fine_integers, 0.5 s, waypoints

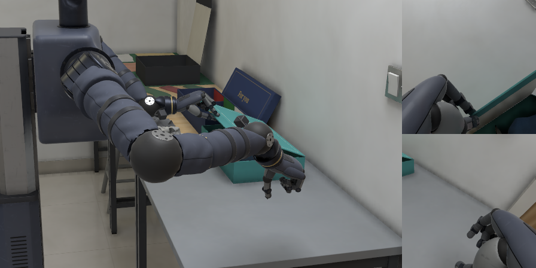R 512 -270 962, 1 31 -95, 98 19 7, 27, tips 15 18 124, 15 76 125, 7 44 74, -10 40 66, -21 39 60. L 519 328 985, 81 -7 -59, -58 6 -81, 0, tips 16 -37 125, 17 -51 125, 6 -44 66, -10 -42 59, -21 -41 54. Base. Camera -38 -1567 1556, 25 92 -31, 97 -25 2
51226,-26958,96217,-18474,-22646,-3705,2719,1488,1769,12414,1478,7593,12510,666,4383,7428,-1022,4023,6616,-2109,3929,5980,51936,32759,98453,-15817,17464,-8851,0,1574,-3659,12516,1670,-5077,12532,619,-4427,6629,-956,-4159,5906,-2120,-4058,5377,0,0,0

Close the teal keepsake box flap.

51209,-26948,96226,-18474,-22646,-3704,2684,1496,1763,12415,1480,7598,12508,645,4336,7405,-1026,4024,6606,-2076,3931,6001,50450,32810,92857,-15521,17126,-9241,0,1611,-4474,12285,1671,-5074,12431,618,-4428,6707,-977,-4099,5964,-2085,-4056,5376,0,-4,0
